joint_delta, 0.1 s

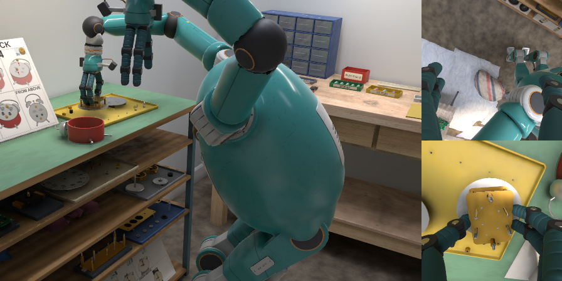R joints 131 76 -90 95 109 -85 -39, 556 -237 75, 2 7 -100, 10 99 7, 50, tips 0 -34 145, 12 33 146, -12 33 146. L joints 78 145 -8 107 -31 115 -63, 249 362 328, 0 0 -100, 0 -100 0, 126, tips 0 75 145, 12 -74 147, -12 -74 147. Torso joints 328. Base. Camera 14 1334 559, 8 -93 -36, -99 -11 6

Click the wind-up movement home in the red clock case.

R528467516505511479597485t500506499i500495499m500495499 L500499499500499500500500 B500500500
